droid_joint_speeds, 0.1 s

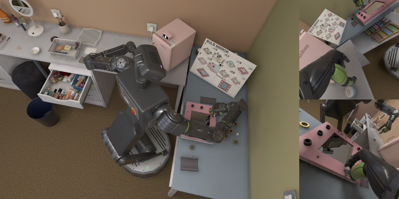R joints 51 34 -48 61 90 -104 -110, 461 -245 68, -4 2 -100, -65 76 4, 7, tips 15 34 125, 23 54 125, 6 57 125, -10 43 56, -22 42 51. L joints -52 49 43 136 79 -64 -28, 255 340 137, -1 0 -100, -78 63 0, 37, tips 15 -12 124, 15 -82 125, 6 -44 74, -9 -41 66, -21 -39 60. Torso joints 443. Base. Camera -281 -530 1441, 27 41 -87, 84 -55 0

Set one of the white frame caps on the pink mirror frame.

[-0.07, 0.02, 0.03, -0.04, 0.00, 0.07, -0.14, 1.00, 0.003, -0.011, 0.005, 0.000, 0.000, 0.000, 0.000, 0.000, 0.000, 0.000, 0.000, 0.000, 0.000, 0.000, 0.000, 0.00, 0.00, 0.00, 0.00, 0.00, 0.00, 0.00, 0.62, 0.000, 0.000, 0.000, 0.000, 0.000, 0.000, 0.000, 0.000, 0.000, 0.000, 0.000, 0.000, 0.000, 0.000, 0.000, 0.000, 0.000, 0.000, 0.00]
